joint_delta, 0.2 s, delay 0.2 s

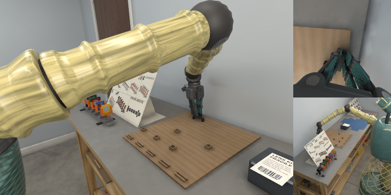R joints 110 36 46 74 -68 -64 -24, 918 -359 891, 6 -6 -100, 78 -62 8, 13. Torso joints 638. Base. Camera -7 -617 1284, 81 50 -30, 50 -86 -8

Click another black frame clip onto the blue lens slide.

R532507494526510488522487 B500500500
